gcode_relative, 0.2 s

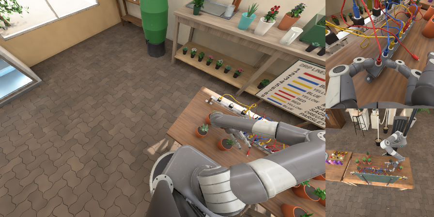R 537 -133 67, 42 -73 -55, -86 -51 3, 25, tips 0 -25 157, 30 124 157, 0 23 161, -30 124 157. Base. Head 35 61. Camera -6 194 858, 40 28 -87, 57 -82 0

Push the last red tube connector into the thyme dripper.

G91 G1 X-3.4 Y4.1 Z29.6 A2.1 B1.4 C0.3 S24.8
